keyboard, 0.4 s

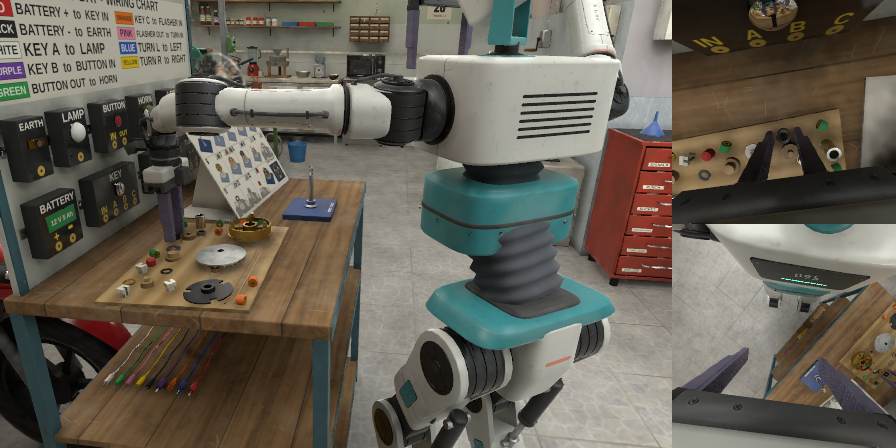R 230 42 1139, 0 100 0, -91 0 -42, 128. L -371 422 1031, 0 100 0, 13 0 99, 38. Base. Camera 1264, 0 36 93, 100 -1 0

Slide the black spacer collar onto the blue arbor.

L> x18
